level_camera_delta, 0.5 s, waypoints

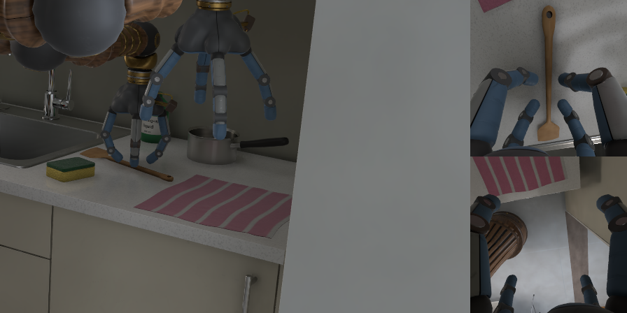R -19 278 1343, 4 100 7, 19 6 -98, 195, tips 0 -110 179, 109 0 179, 0 109 179, -109 0 179. L -195 502 1823, 0 100 0, 10 0 -99, 53, tips 0 36 179, 37 0 179, 0 -37 179, -37 0 179. Camera 535, 2 26 97, 100 -10 0

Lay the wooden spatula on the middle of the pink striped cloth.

R499500499500500500500 L500522499500500500497t500500500i498500501m500502501r502500501
